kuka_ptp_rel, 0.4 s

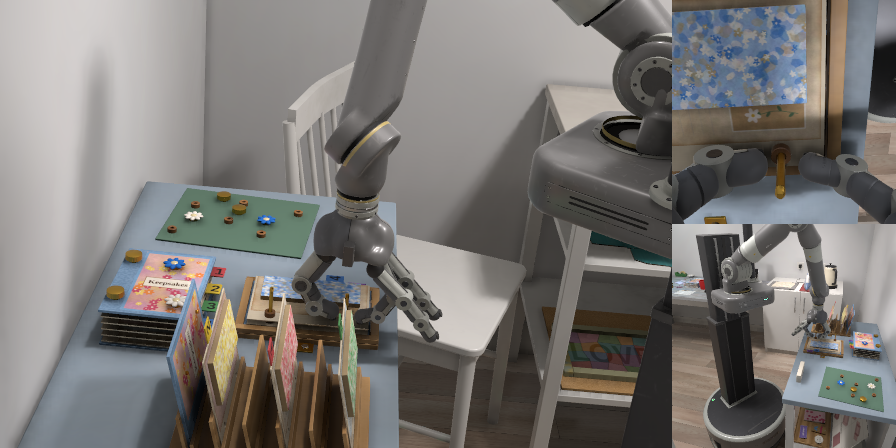R joints -18 48 35 125 -73 32 -112, 331 317 35, 0 0 -100, -88 -48 0, 22, tips 0 -24 158, 30 125 157, 0 21 160, -30 124 157. Torso joints 830. Base. Camera -428 1441 866, 51 -73 -45, -79 -60 7

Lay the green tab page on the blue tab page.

PTP_REL {A1 4.41, A2 -3.13, A3 5.70, A4 0.31, A5 5.94, A6 5.17, A7 -8.53}
GRIP(22.1)
